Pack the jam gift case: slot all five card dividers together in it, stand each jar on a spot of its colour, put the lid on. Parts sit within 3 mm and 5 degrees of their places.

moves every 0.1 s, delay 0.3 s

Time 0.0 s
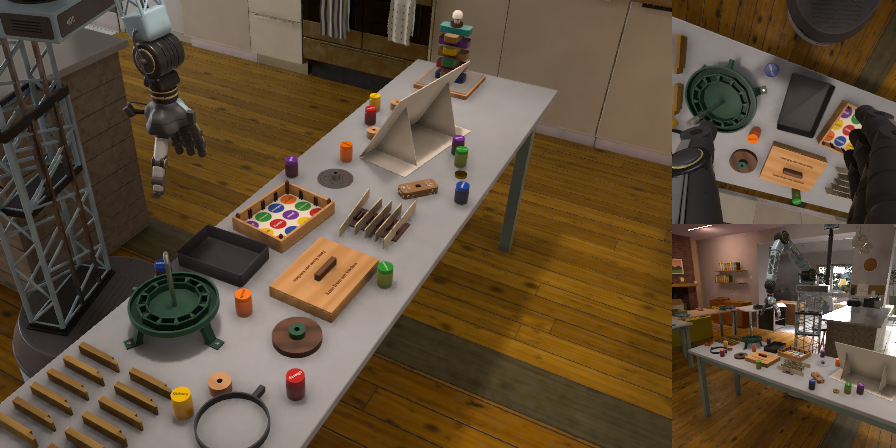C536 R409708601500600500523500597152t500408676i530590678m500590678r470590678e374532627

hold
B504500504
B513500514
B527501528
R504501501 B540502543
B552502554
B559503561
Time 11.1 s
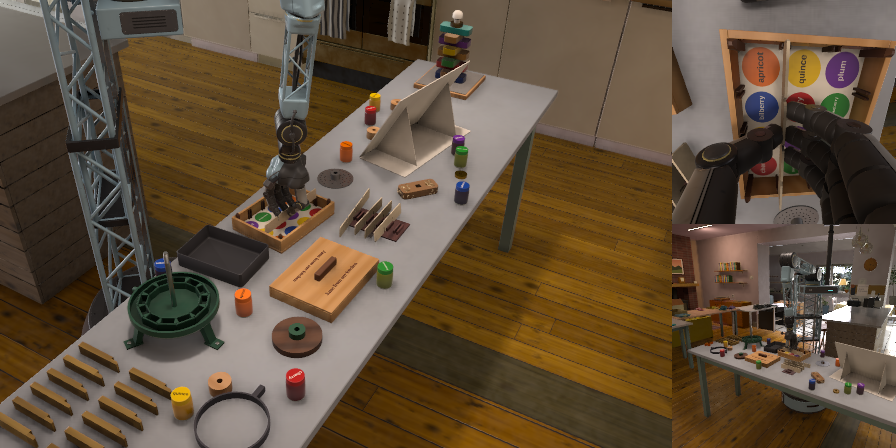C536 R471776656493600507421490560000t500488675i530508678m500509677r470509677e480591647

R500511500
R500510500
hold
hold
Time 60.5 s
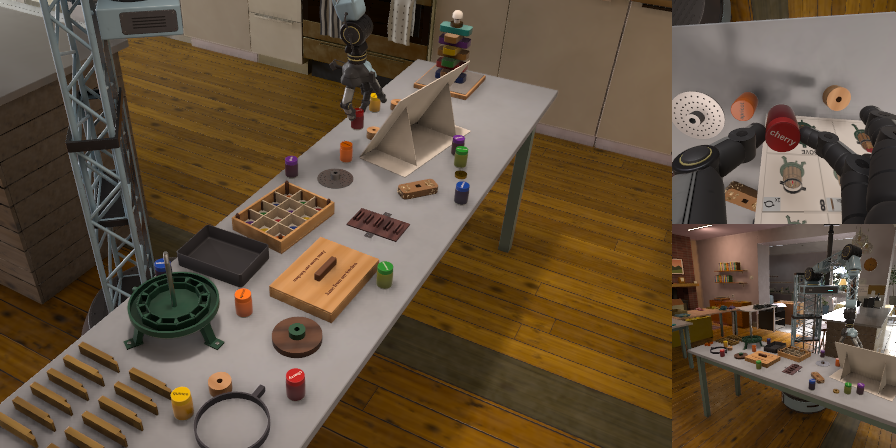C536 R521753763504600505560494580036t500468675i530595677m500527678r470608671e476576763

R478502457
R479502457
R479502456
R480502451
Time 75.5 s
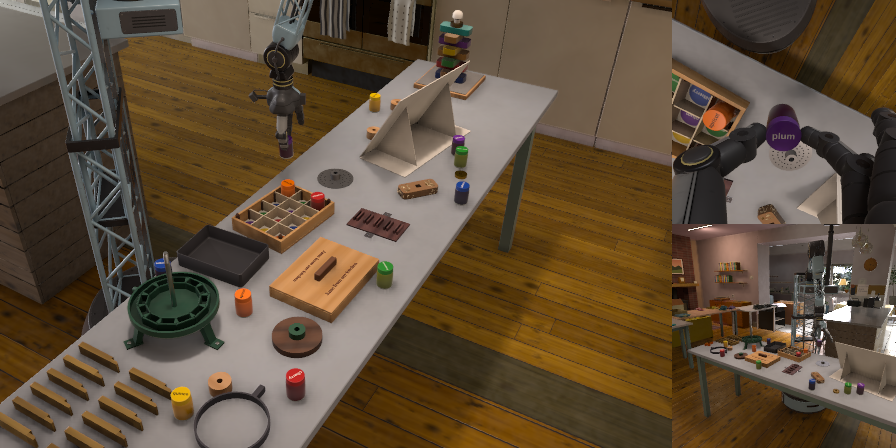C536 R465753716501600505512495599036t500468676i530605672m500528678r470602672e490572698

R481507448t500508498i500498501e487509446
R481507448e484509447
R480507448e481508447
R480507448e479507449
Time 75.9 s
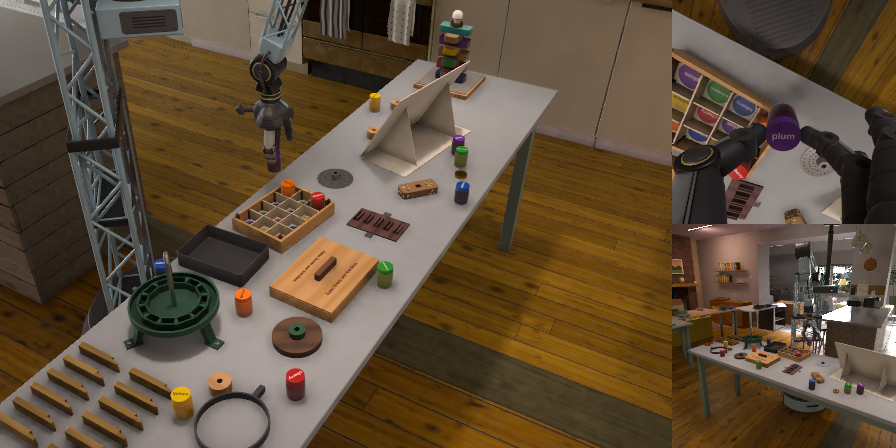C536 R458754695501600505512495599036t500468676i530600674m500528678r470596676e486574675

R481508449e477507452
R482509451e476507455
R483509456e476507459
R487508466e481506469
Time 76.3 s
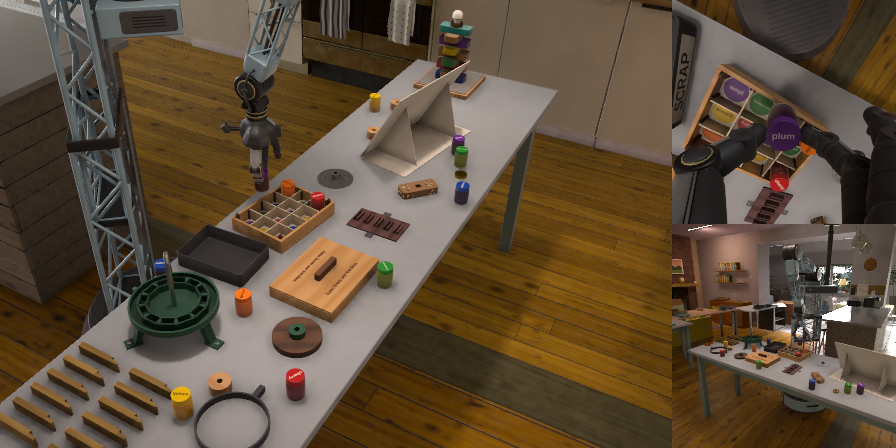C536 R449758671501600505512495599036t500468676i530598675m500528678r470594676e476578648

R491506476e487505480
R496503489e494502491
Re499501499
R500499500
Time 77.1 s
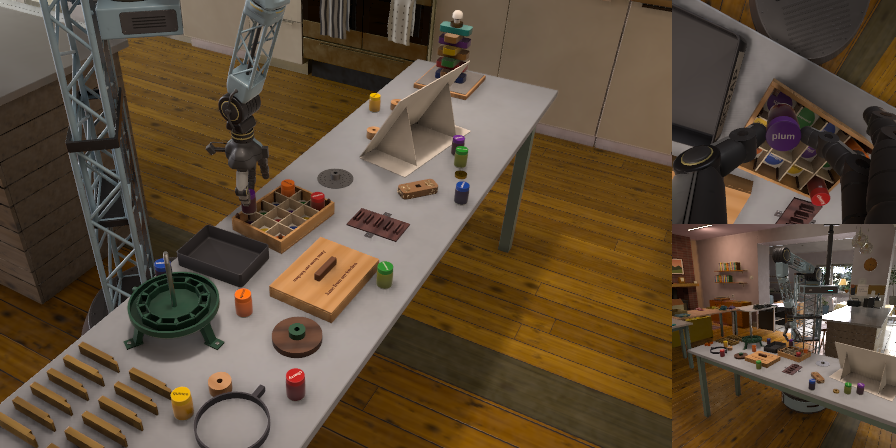C536 R443761655501600505512495599036t500468676i530598675m500528678r470594677e468581633

R499524499
R499528500
R500524500
R500515500
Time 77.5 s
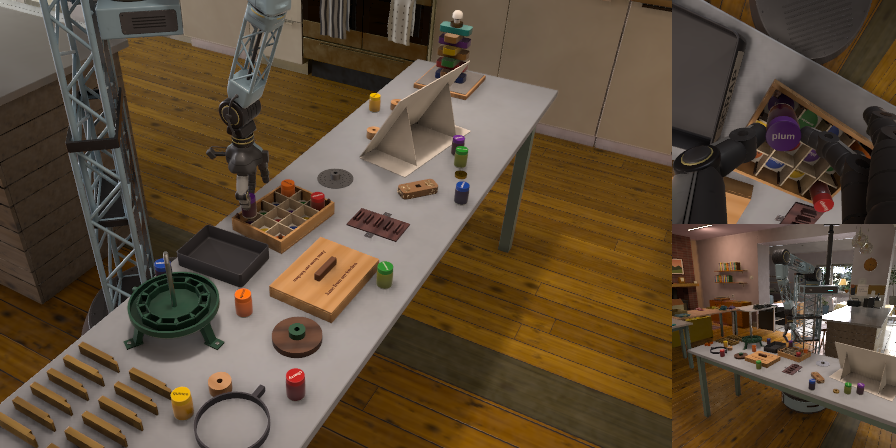C536 R443766654501600505512495599036t500468676i530598675m500528678r470594677e468584632

R500507500
hold
hold
hold
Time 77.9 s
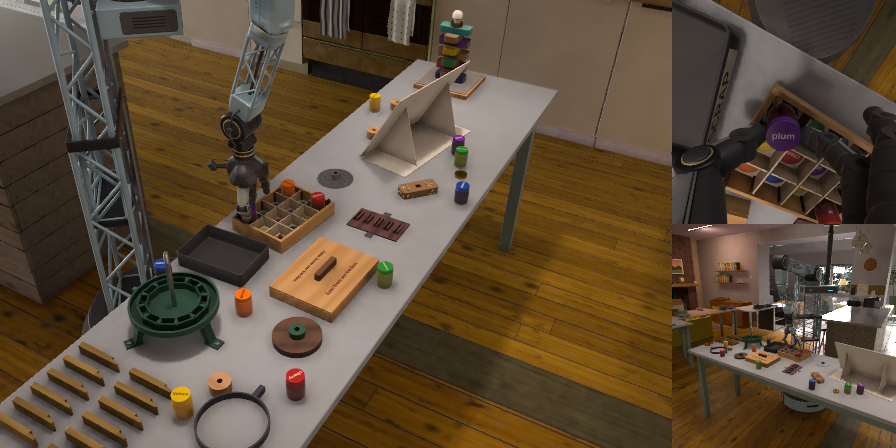C536 R443774654501600505512495599036t500468676i530598675m500528678r470594677e470594632

hold
R500500500500499500500t500506499i500499500m500492498
R500500500500498500500t500502499m500497499
R500499500500498500500t500499500i500501500m500501500
Ri500501500
Rt500499500
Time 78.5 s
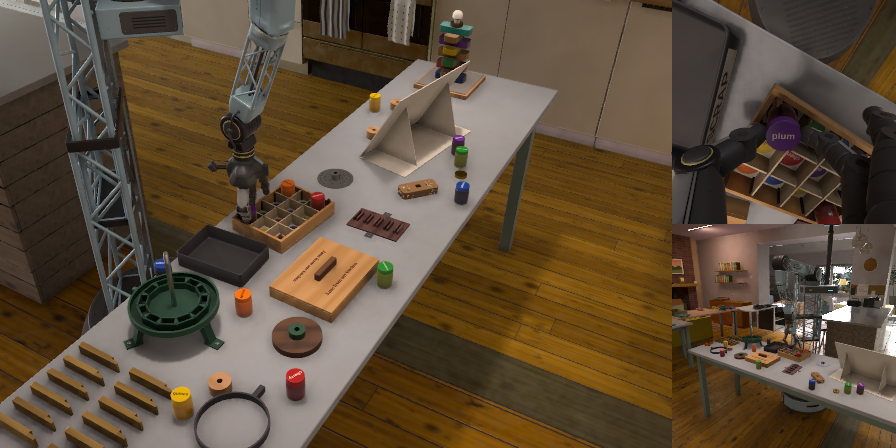C536 R443775654501600505511495599036t500468676i530597676m500528678r470594677e471595632

R500499500t500499500m500501500
R500492500500501500500t500497500m500503500
R500484498500502500500t500493500i500509495m500508500r500510495
R500480487t500492500i500515491m500509500r500519490
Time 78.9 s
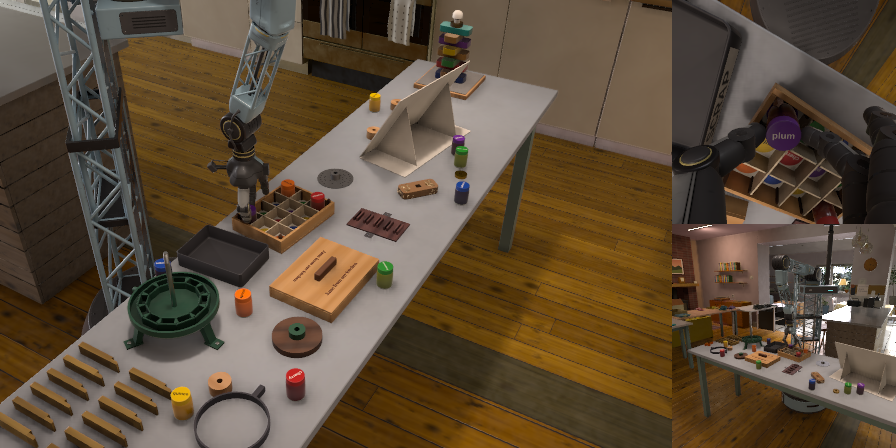C536 R443774654501600505510495599040t500467676i530598675m500530678r470594677e471595632

R501482472t500494500i500519487r500523486
R502489457i500516488
R503495449i500512491r500509492
R502499446i500507494r500507494
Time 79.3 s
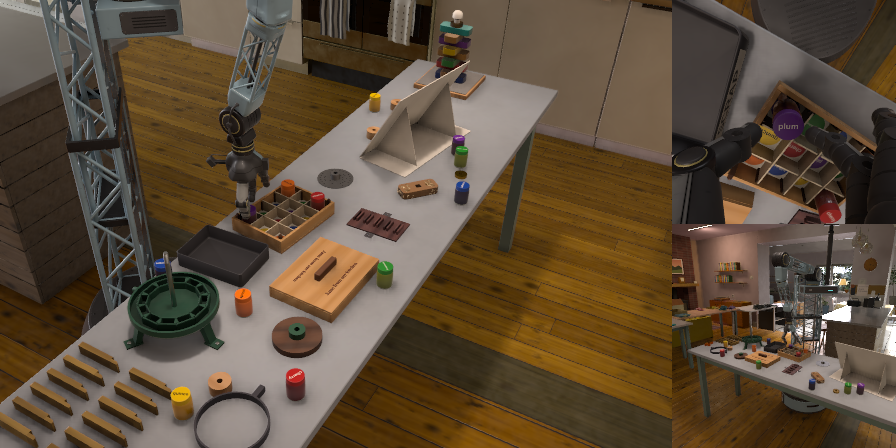C536 R443768651501600505511495599053t500461676i530609669m500537678r470608670e469589631

R503499446i500504497r500506495
R502499446i500502498
R503500445
R502500445
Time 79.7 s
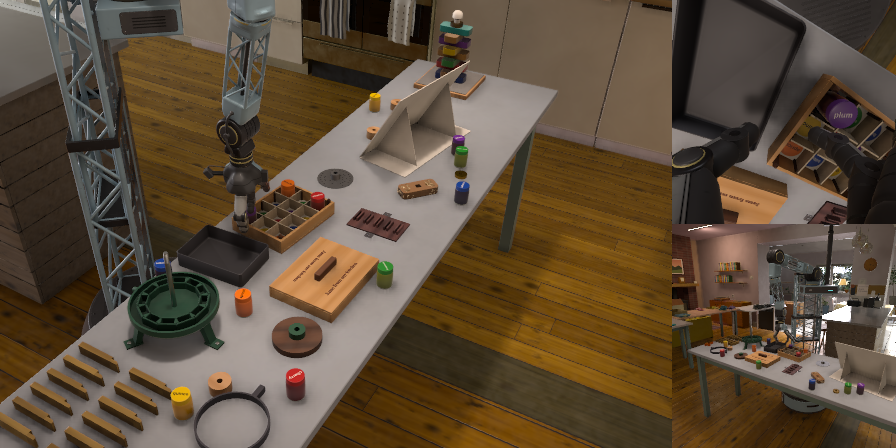C536 R444766628500600505511495599057t500459676i530623658m500539678r470623659e454582617

R502500446
R503500446
R503501446
R503501446e466509479
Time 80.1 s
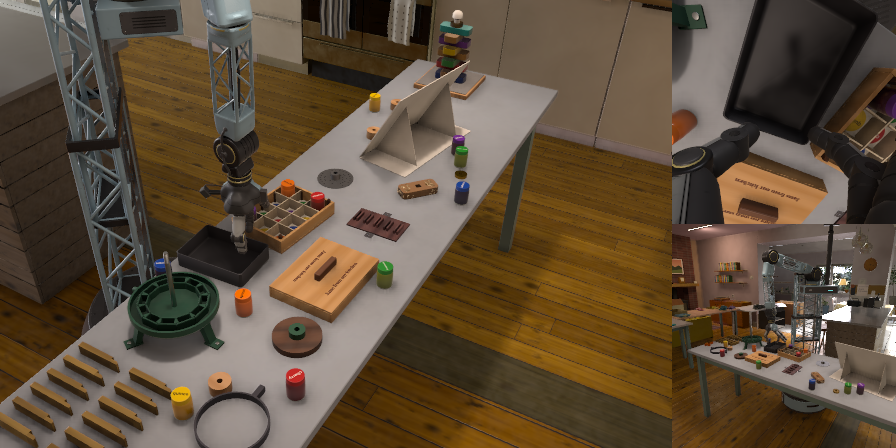C536 R446766605500600505511495599057t500459676i530624657m500539678r470624657e439582605

R503502446e469512481
R502503449e473513484
R502505454500500499500e477517486
R502507465
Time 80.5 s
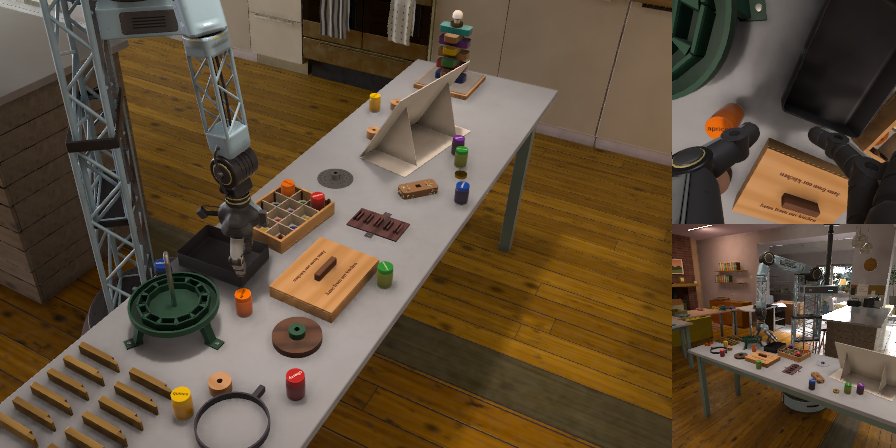C536 R447767586500600505511495599057t500459676i530624657m500539678r470624657e428584598

R502506475
R500504488
hold
hold
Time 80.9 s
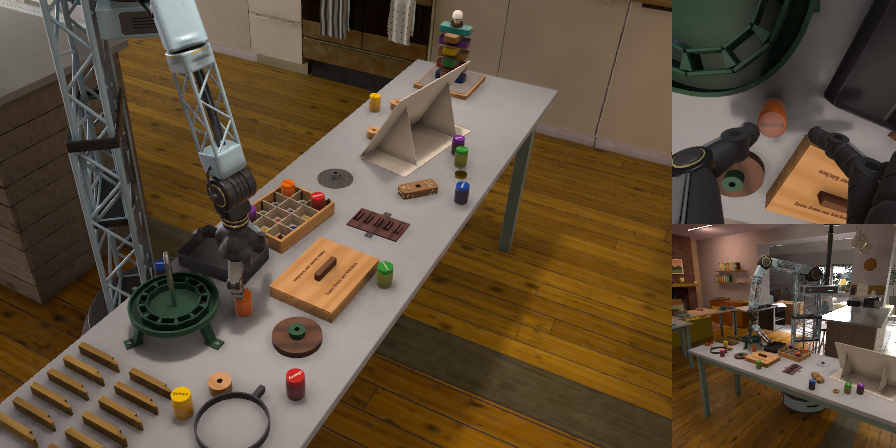C536 R448769569501600506511494599057t500459676i530624657m500539678r470624657e418590592

hold
hold
R500505500t500502500m500498500
R500510500t500505500m500495500
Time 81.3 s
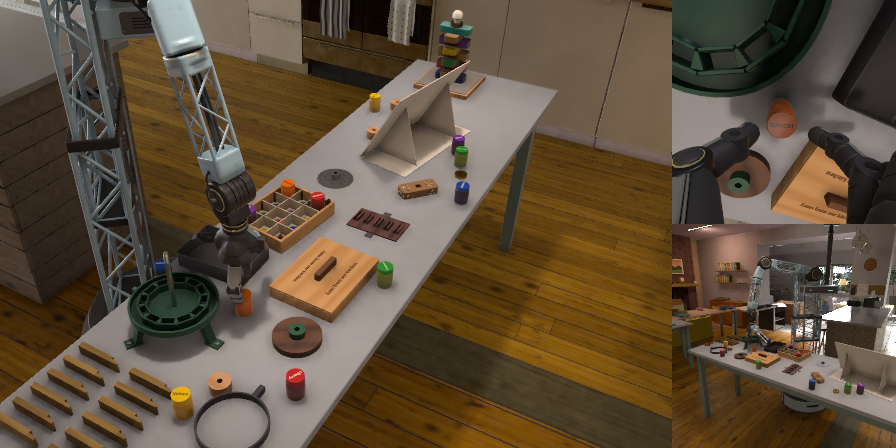C536 R448769567501600506511494599057t500459676i530624657m500539678r470624657e417592591

R500516501m500495500
R500517501t500505500m500495500
R500513501t500505500m500494500
Rt500505500m500494500
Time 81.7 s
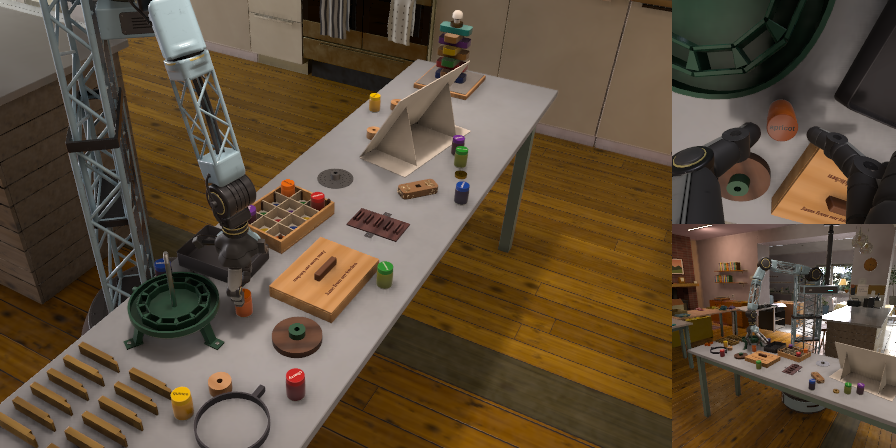C536 R448773567501600506511494599051t500462676i530624657m500536678r470624657e417596591

R500501500t500505500m500494500
R500500500t500505500m500494500
Rt500501500m500499500
Rt500503499i500499501m500495498r500499501
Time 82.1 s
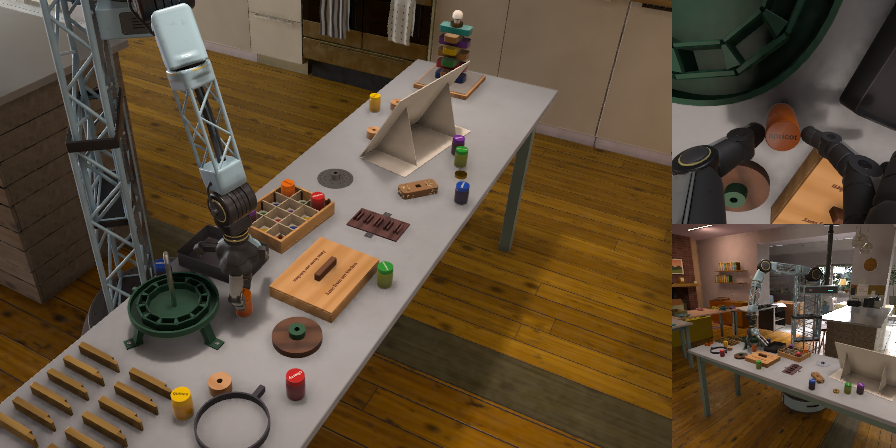C536 R448776567501600505511494599041t500466676i530624657m500530678r470624657e418599590

Rt500506498i500494505m500490497r500495504
R500499500t500508498i500493506m500487496r500493506
R500490500i500492506m500488497r500493506
R500479500500501500500t500508498i500492506r500492506
R500463501500505500500i500492506r500492506
R501453504500509500500i500492505r500492506
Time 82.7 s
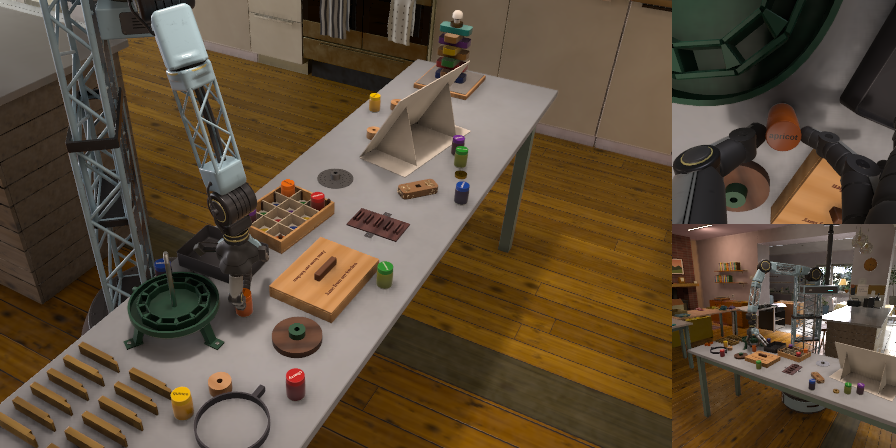C536 R448776567501600505511495599036t500468676i530620661m500528678r470620661e418599590

R504452517500515500500i500492505r500492505
R508460533500520501500i500492505r500494504
R512476548501523501500i500492505r500497502
R515490555501524500500i500492505r500497502
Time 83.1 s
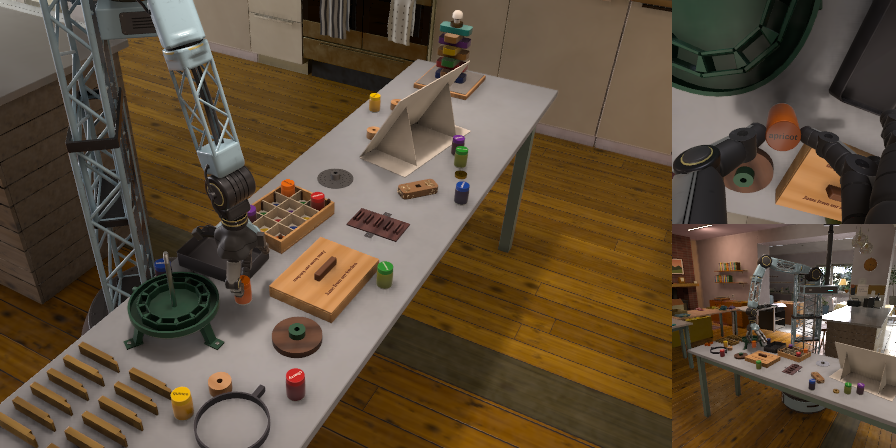C536 R448761568502600505520495598036t500468676i530609669m500527678r470611669e418581594

R514501557501524500500i500493504r500498501
R514504557500523500500r500499500
R514507558501523501500
R515507558501523501500i500499500r500498501
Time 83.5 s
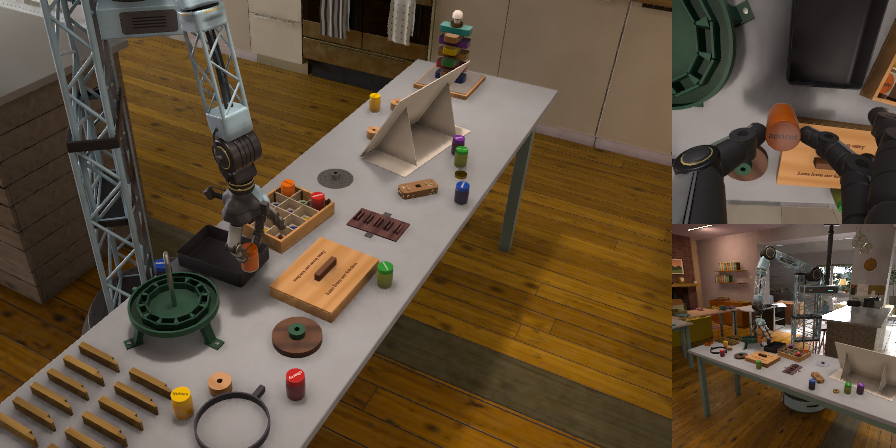C536 R452753584503600504547495588036t500468676i530601674m500527678r470606672e427572601

R515508557501523501500r500496502
R514508557500522500500
R514508556500520500500i500498500r500496502
R513508551500517500500e526510520
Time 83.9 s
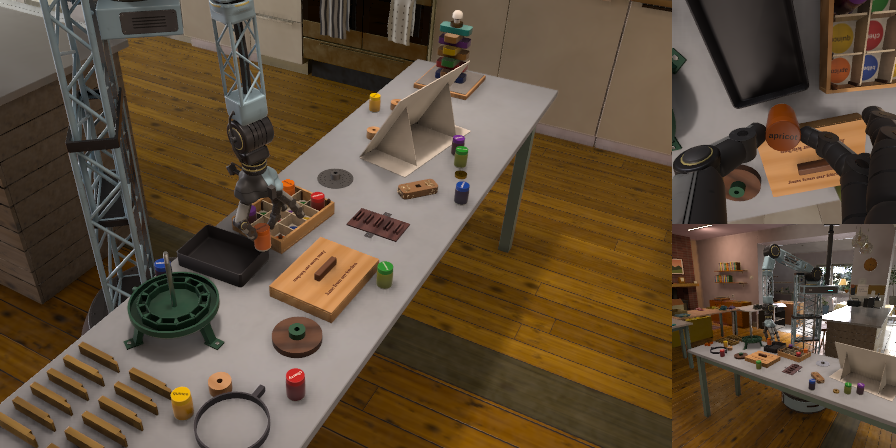C536 R458755608504600504574495568036t500468676i530597676m500527678r470604672e443571612

R510508540501510500500r500497501e519510514
R506508527501504500500e513509509
R503505513r500497501e506506504
R501501505
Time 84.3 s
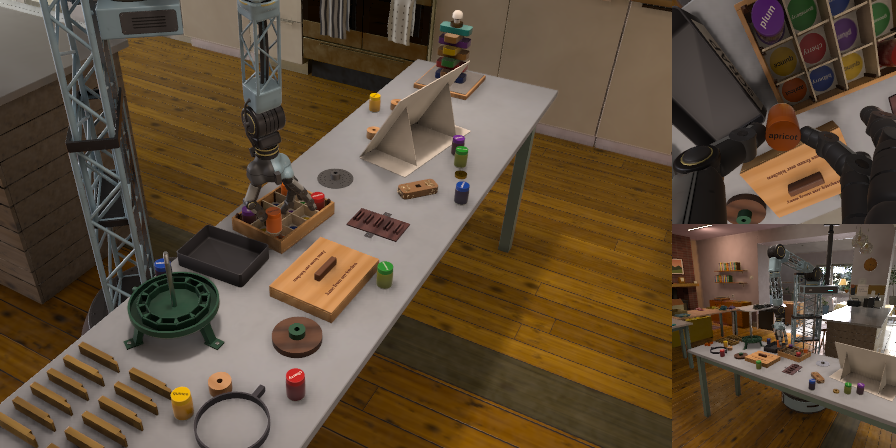C536 R464759630504600502590495543036t500468676i530594676m500527678r470599675e456574622

R500499500500500499500
hold
hold
R501499500500500500500
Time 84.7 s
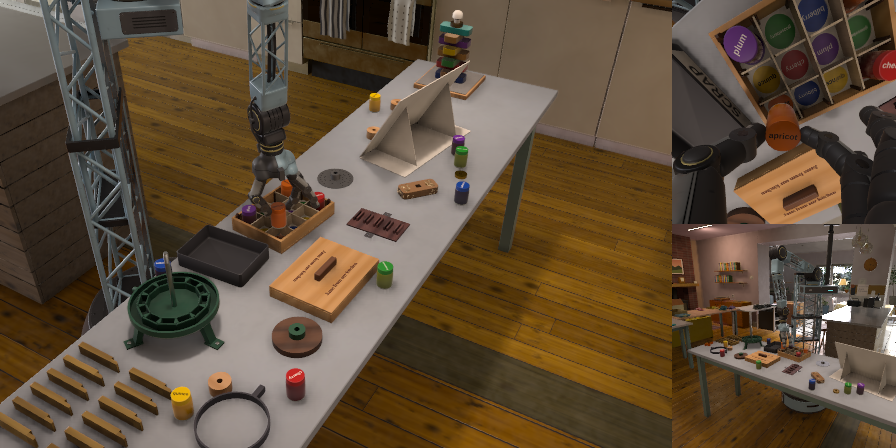C536 R465761638504600502592495540036t500468676i530594676m500527678r470596676e460577625

hold
R501504500
R501512499
R501521498499500501500
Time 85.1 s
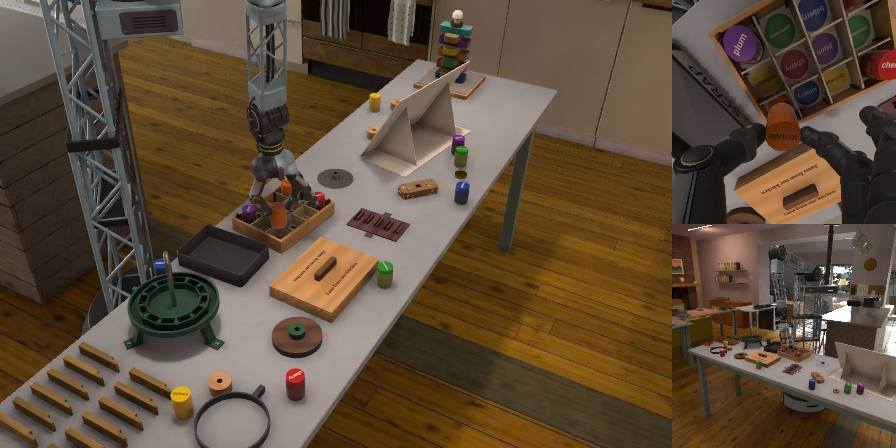C536 R465761638505600502592494540036t500468676i530594676m500527678r470596676e459577624

R501528499
R501527500
R499521500
R499512500
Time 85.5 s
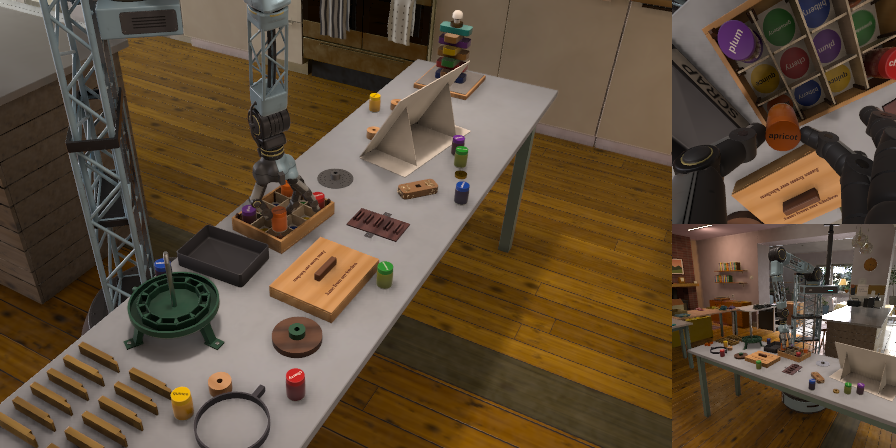C536 R466765637505600502592495540036t500468676i530594676m500527678r470596676e461581624

hold
hold
R500499500
hold
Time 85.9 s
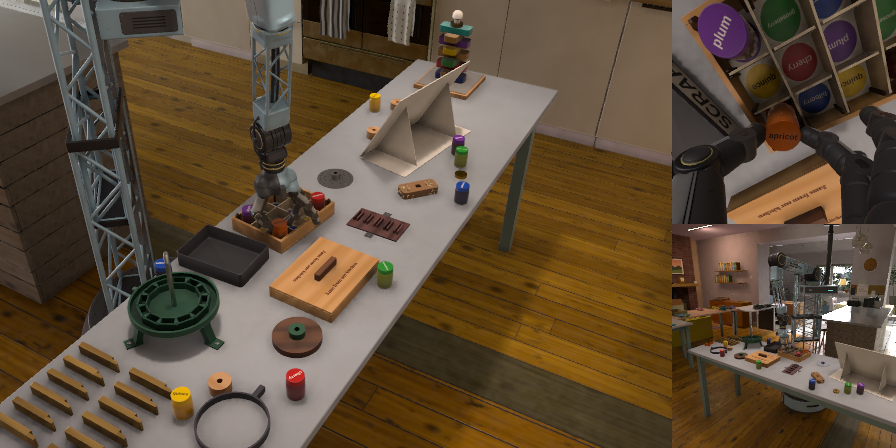C536 R466774637504600502592496540036t500468676i530594676m500527678r470596676e463590624

Rt500504499m500494499
R500500500500499500500t500501500m500499500
R500500500500498500500t500499500m500501500
Rt500499500
Rt500499500m500501500
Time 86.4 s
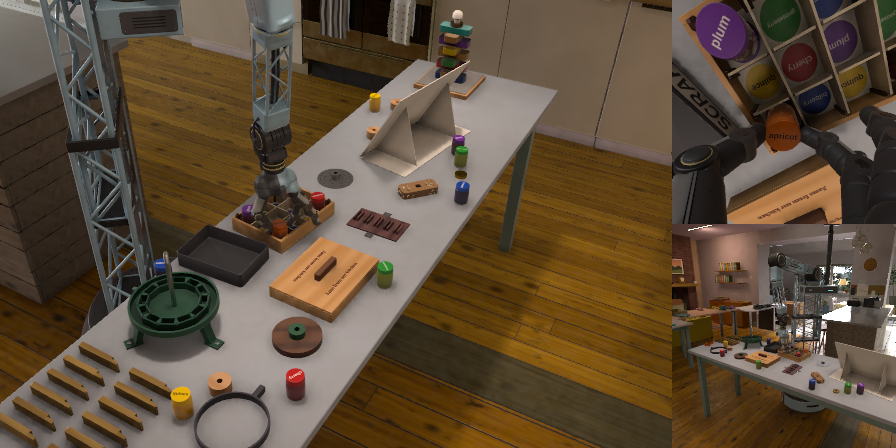C536 R466775637504600502592496540037t500468676i530594676m500528678r470596676e463590624

Rt500499500i500502499m500501500r500502499
R500495500t500495500i500504498m500506500r500504498
R500487500500502500500t500490500i500514493m500509500r500515492
R497479492t500492500i500522488m500509500r500517490
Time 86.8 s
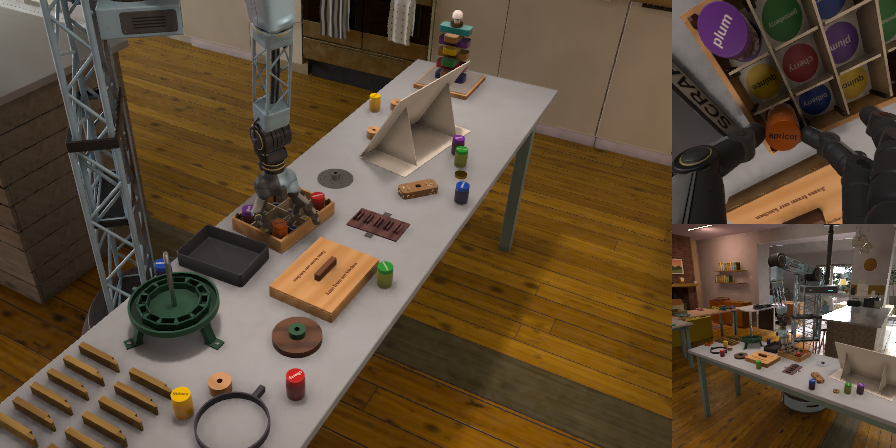C536 R466775637504600502591496541040t500466676i530594676m500529678r470596676e463590624

R493475478t500496500i500520488r500516490
R488476461i500515489r500515489
R485479448i500509493r500511491
R483481441499500499500i500506495r500507494
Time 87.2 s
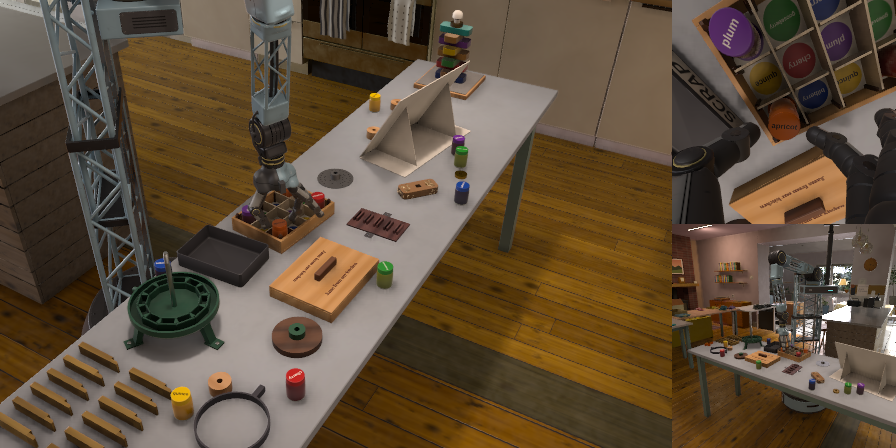C536 R465769635504600501592496540056t500459676i530612667m500538679r470611668e462586624

R482482438498500499500
R481482438i500501499
R482483438498501500500r500501499
R482483439498501499500
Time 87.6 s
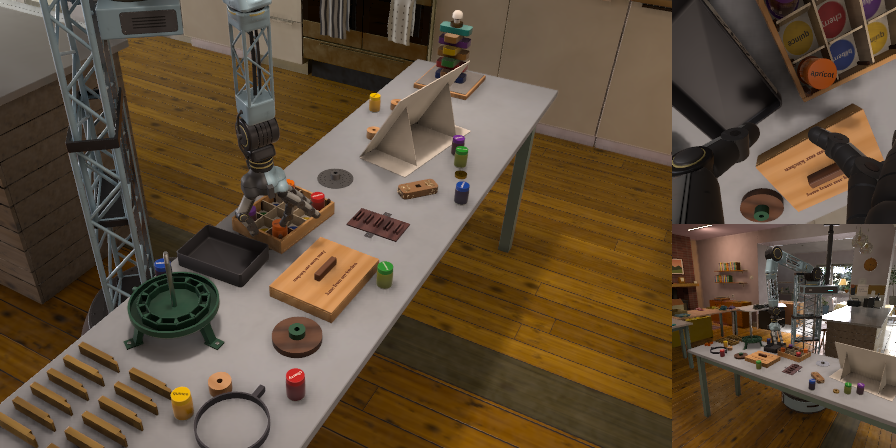C536 R458759611505600500592495540057t500459676i530624658m500539678r470623658e446575613

R482483439498500499500
R481483439498500499500
R482484438498500499500e470495486
R482488438498500499500e471500486
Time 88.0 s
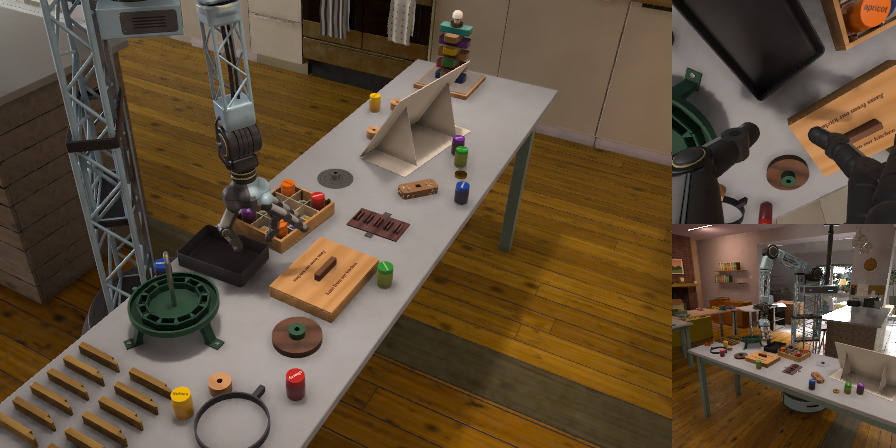C536 R451752585506600498592495540057t500459676i530624657m500539678r470624657e431570605

R482493437498500499500e471507484
R481500437498500499500
R482506437497501499500
R482512439
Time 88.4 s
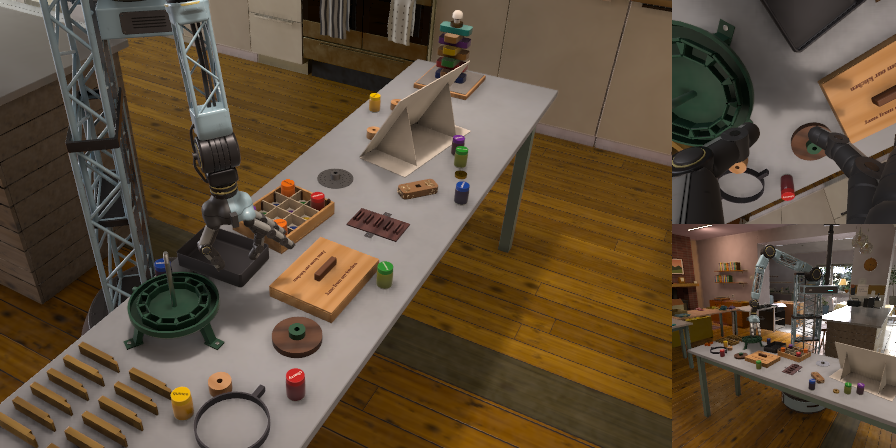C536 R444747560507600496592495540057t500459676i530624657m500539678r470624657e419570598

R482516439497500499500
R482520439
R481522440497500499500
R483523441
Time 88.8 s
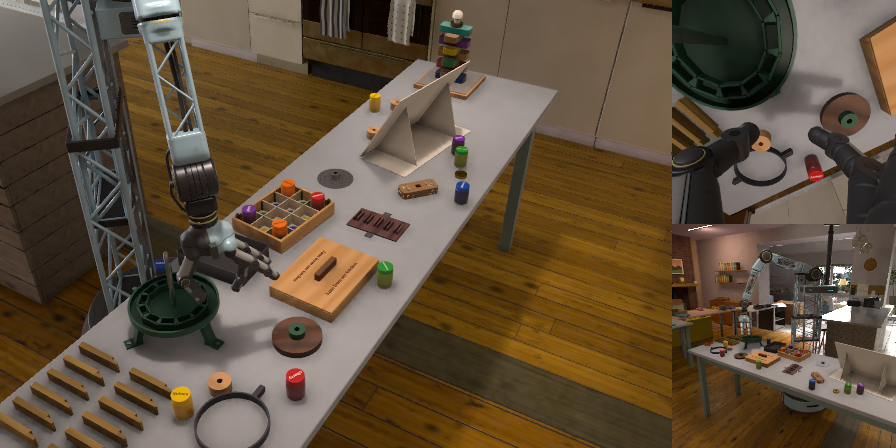C536 R438750537508599494592495539057t500459676i530624657m500539678r470624657e411578592

R483525442497500499500
R484525445
R485523450498500499500
R489518459498500499500
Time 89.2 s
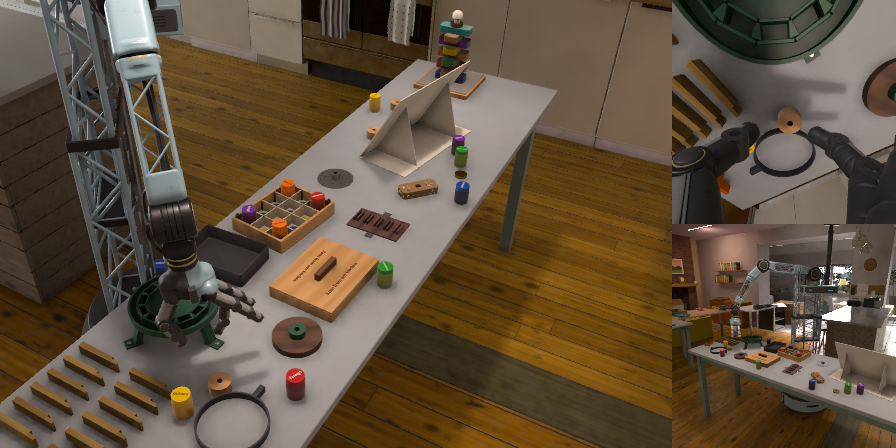C536 R430759512509599492592495540057t500459676i530624657m500539678r470624657e402596585

R492513470
R496508482
R499504492
hold
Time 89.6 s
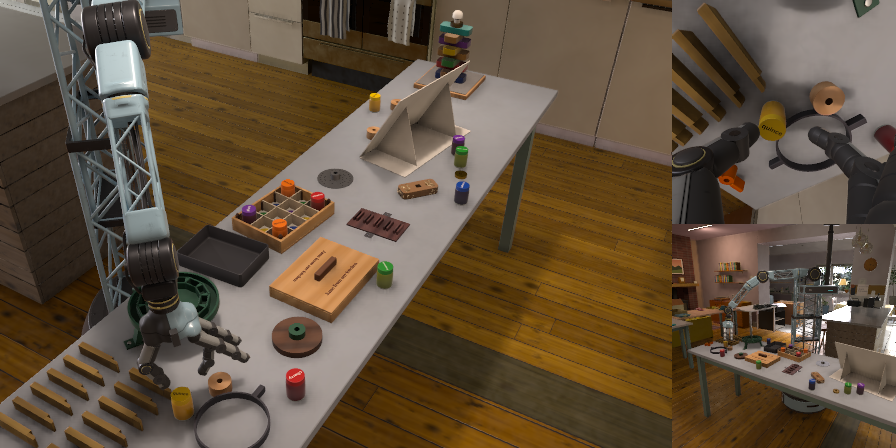C536 R425768493510599491591495540057t500459676i530624657m500539678r470624657e395620583

hold
hold
hold
hold
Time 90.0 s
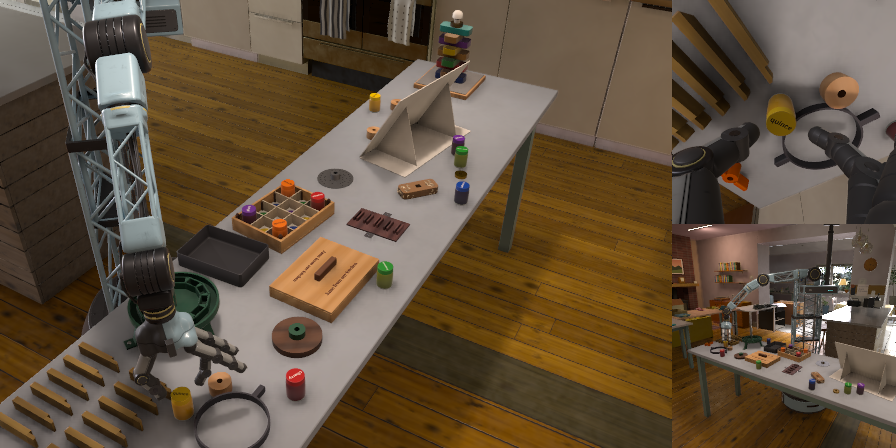C536 R424769490510599490592495540057t500459676i530624657m500539678r470624657e395627584

hold
R501500500
hold
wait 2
R499505500t500502500m500498500
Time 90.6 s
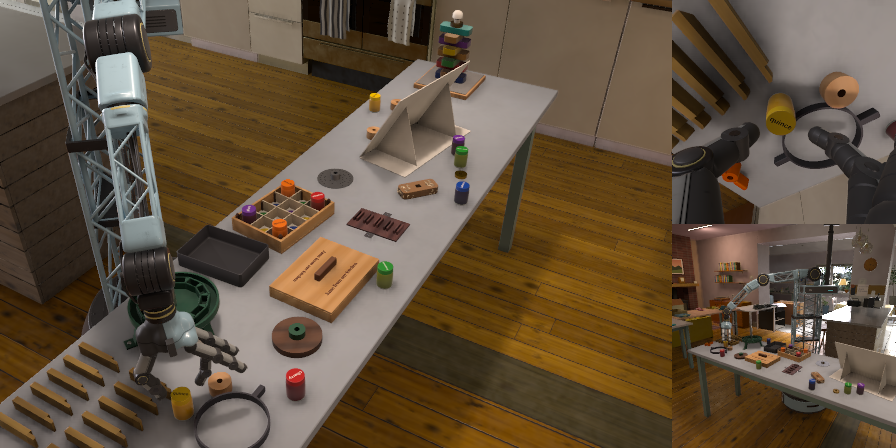C536 R424769489510599489591495540057t500459676i530624657m500539678r470624657e395628584

R499511499t500505500m500494500
R499517500t500505500
R500518500t500505500m500494500
R500513500t500506500m500494500
R500506500t500506500m500494500
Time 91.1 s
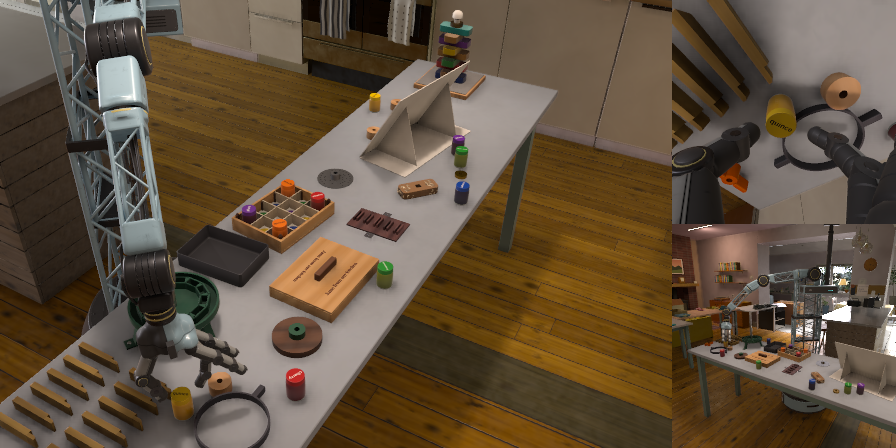C536 R424771489510599490592495540054t500460676i530624657m500538679r470624657e395630584

Rt500506500m500494500
Rt500499500m500494500
R500500501t500502499m500496499
Rt500505498i500496503m500492497r500496504
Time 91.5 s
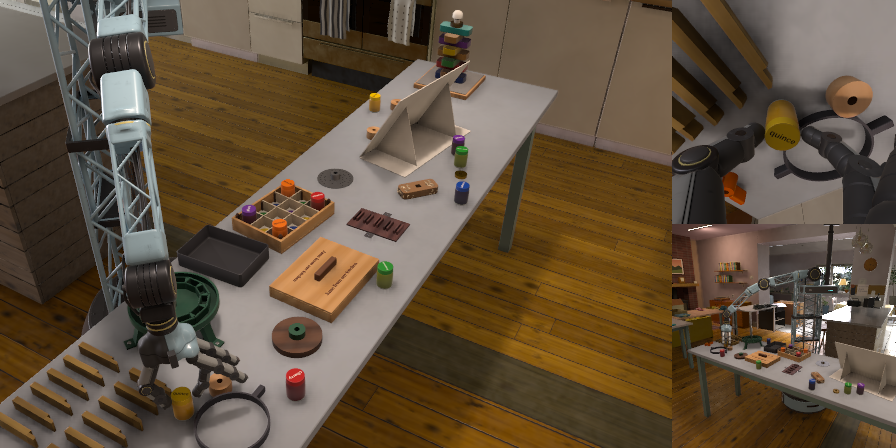C536 R424776489510599490591495540041t500466676i530624657m500530678r470624657e395637585

Rt500510497i500493506m500489496r500493506
R500499500i500492506r500493506
R500491500t500509498i500492506m500489497r500492506
R500480500i500492506r500492506
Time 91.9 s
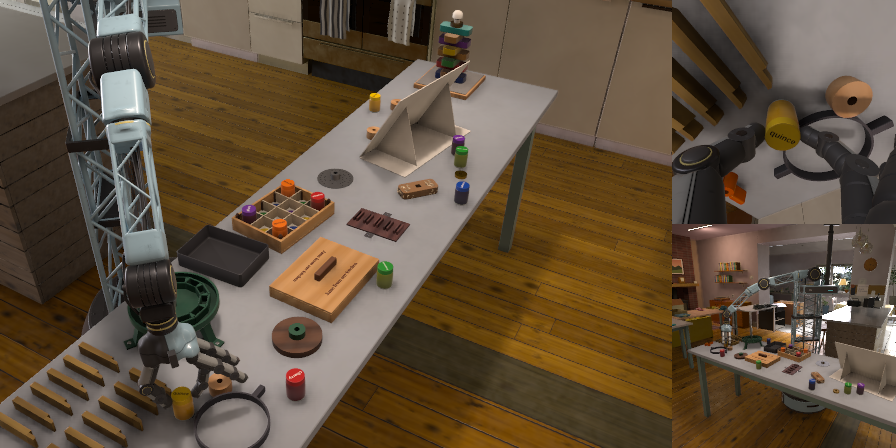C536 R424777489510599489591495540038t500467676i530623658m500528678r470624657e395637585

R500463500i500492505r500492506
R501452503i500492505r500492505
R507451513i500492505r500492505
R514458525i500492505r500492505
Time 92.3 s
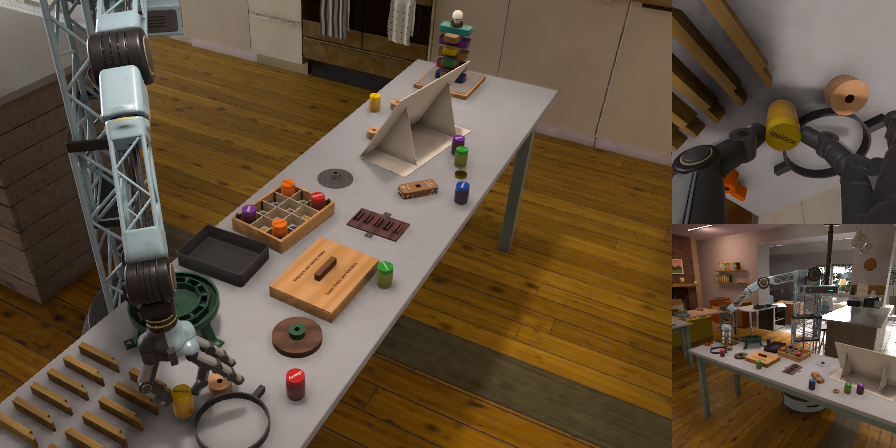C536 R424773489510599489591495540036t500468676i530614666m500528678r470614665e395633584

R521469538i500492505r500492504
R526481549i500492504
R528492558e526456512
R527499562r500495502e528464513
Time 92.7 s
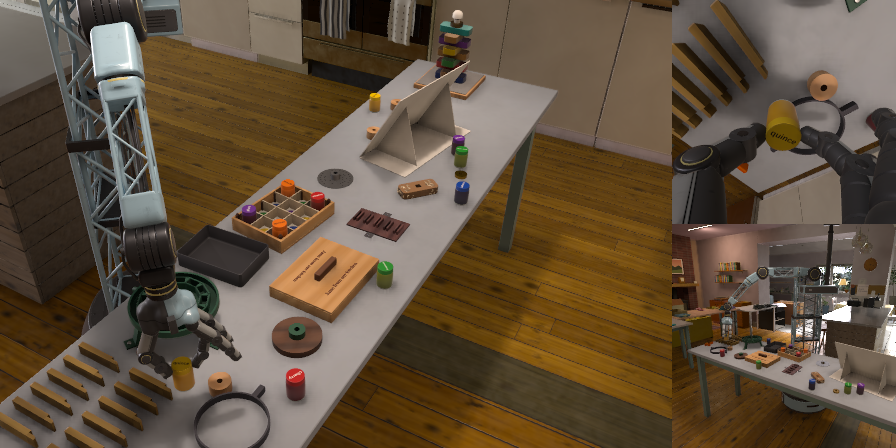C536 R428754496510599489592495540036t500468676i530603673m500528678r470604672e397602584

R524501563i500497501e526470513
R520503565e525473514
R517502565
R515502566
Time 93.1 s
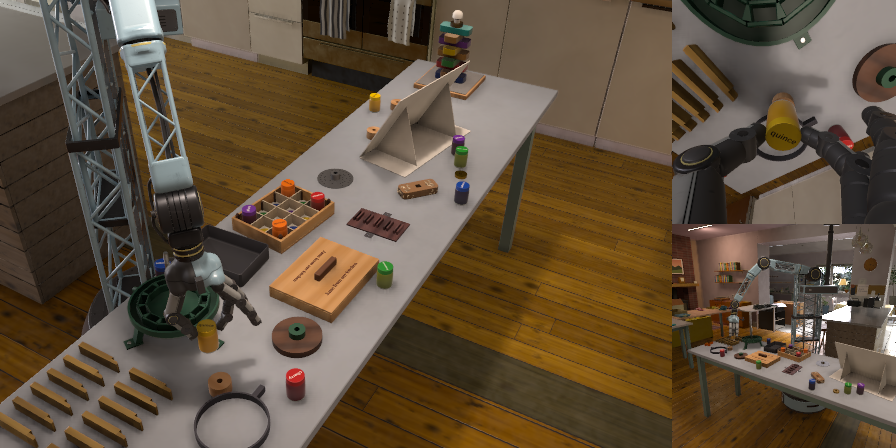C536 R437751516510599488592495540036t500468676i530596676m500528678r470598675e405589587

R512503566
R510503566
R508503567
R508502567
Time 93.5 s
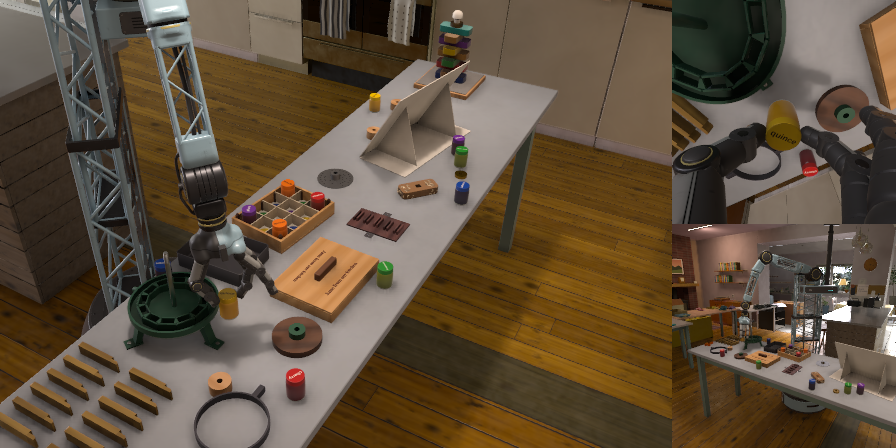C536 R445752543510599489592495540036t500468676i530594676m500528678r470595676e415579593

R506503568
R505502567
R504503567e524497515
R504503567
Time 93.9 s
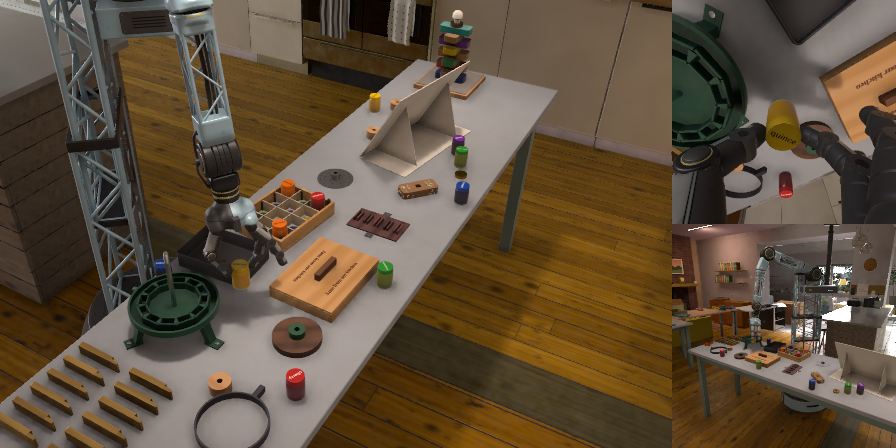C536 R448754570510599489592495540036t500468676i530594676m500528678r470595676e425573600

R503503568
R504503568
R505503567e530508519
R506504567e531511520
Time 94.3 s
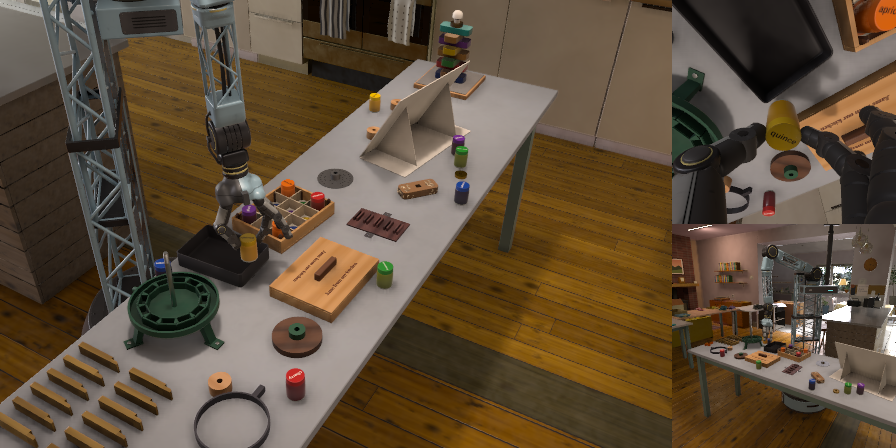C536 R450755601510599489591495540036t500468676i530594676m500528678r470595676e438571608

R507505563e531515521
R507507558
R507509547
R505509532
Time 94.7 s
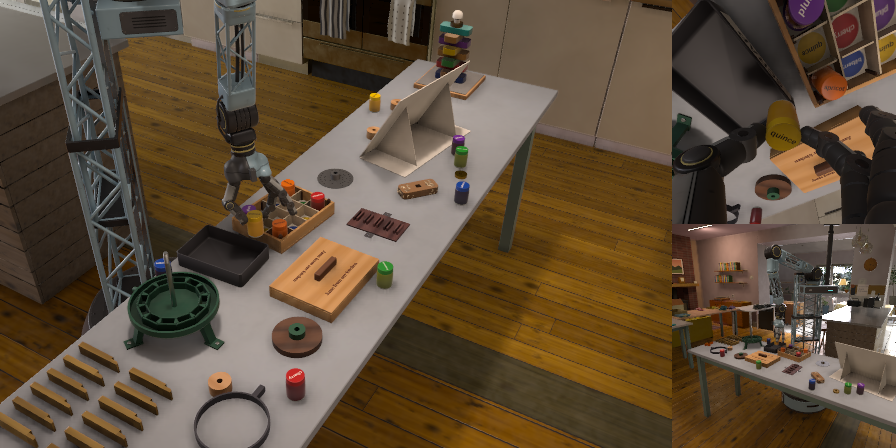C536 R451756625510599489592495540036t500468676i530594676m500528678r470595676e448574615

R503507518
R501503508
hold
hold
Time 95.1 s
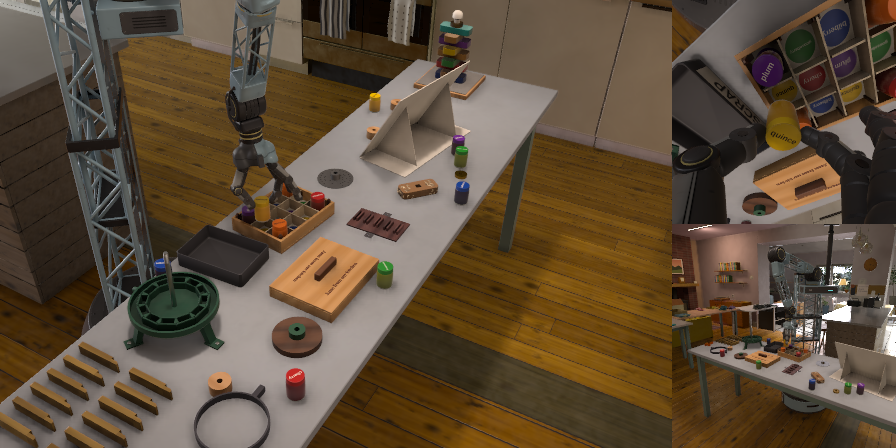C536 R454761645510599489592495540036t500468676i530594676m500528678r470595676e460581623

hold
R500508499
R500517498e500519494
R500526499e501528492
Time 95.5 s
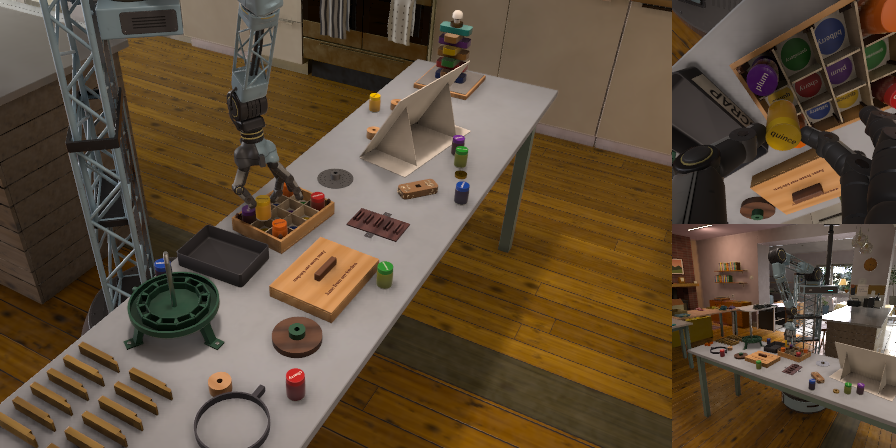C536 R454761646510599489592495540036t500468676i530594676m500528678r470595676e460582624

R500528499e503531495
R499524501e503527497
R500516501e500520497
R500508500
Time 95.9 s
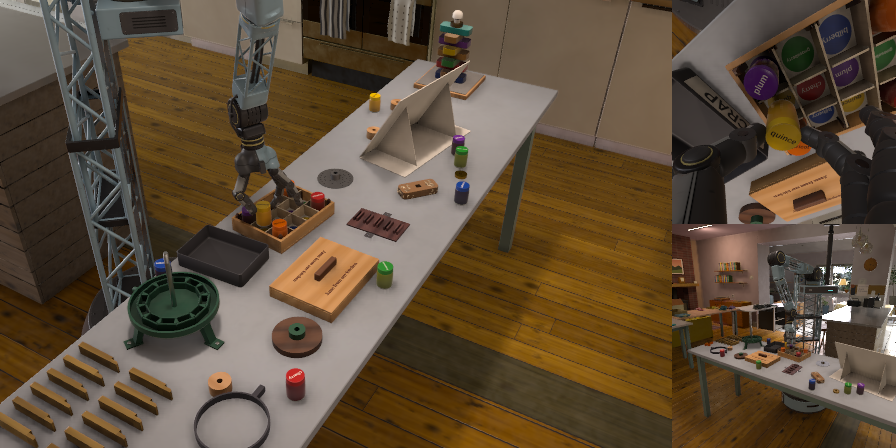C536 R454767646510599489592495540036t500468676i530594676m500528678r470595676e461588622

hold
hold
hold
R500500500500499500500t500506499m500491498
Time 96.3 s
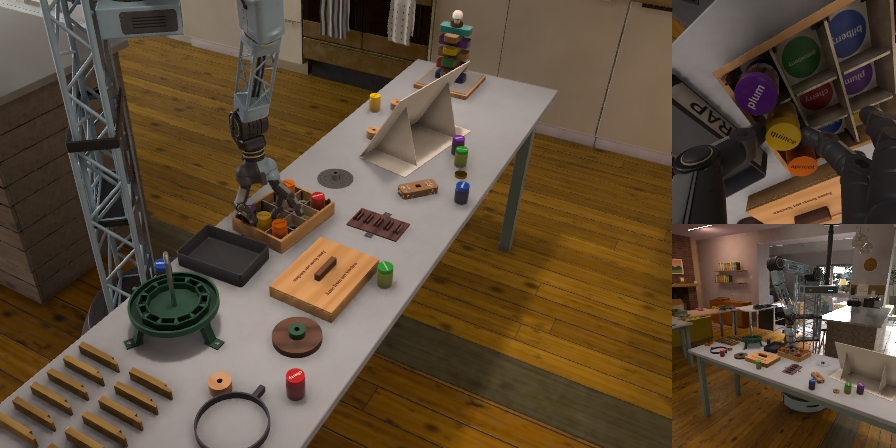C536 R454775646510599489591495540036t500468676i530594676m500528678r470595676e462597621

R500499500500498500500t500502499m500497499
Rt500499500m500501500
hold
R500500500t500499500m500501500
